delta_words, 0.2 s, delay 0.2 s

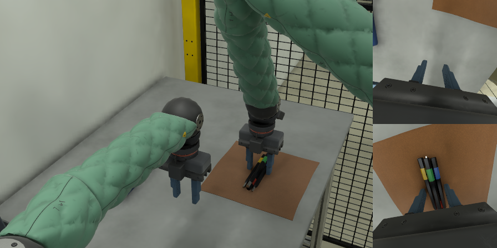R 172 745 954, 1 100 0, 88 -1 -48, 46. L -30 667 761, 0 100 0, 88 0 -48, 40. Base. Camera 766, -2 53 85, 100 4 0

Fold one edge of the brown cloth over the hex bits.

R left 18 up 37 away 35 L right 8 down 11 away 38 close 14 B500500500
